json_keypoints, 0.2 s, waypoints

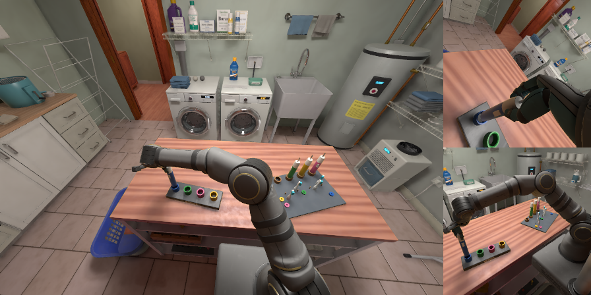R 422 445 199, 0 0 -100, 98 21 0, 21, tips 13 21 105, 20 54 106, 6 55 106. Base. Camera 22 167 724, 73 6 -68, 9 -100 0
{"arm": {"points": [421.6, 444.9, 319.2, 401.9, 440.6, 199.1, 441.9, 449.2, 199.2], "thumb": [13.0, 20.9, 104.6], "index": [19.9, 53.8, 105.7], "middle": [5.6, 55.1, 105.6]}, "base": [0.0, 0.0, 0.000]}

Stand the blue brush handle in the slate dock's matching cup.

{"arm": {"points": [420.4, 446.0, 312.4, 408.0, 443.2, 192.4, 433.3, 448.7, 192.5], "thumb": [12.9, 28.0, 103.8], "index": [19.3, 50.1, 104.8], "middle": [5.5, 51.5, 104.5]}, "base": [0.0, -0.1, 0.000]}
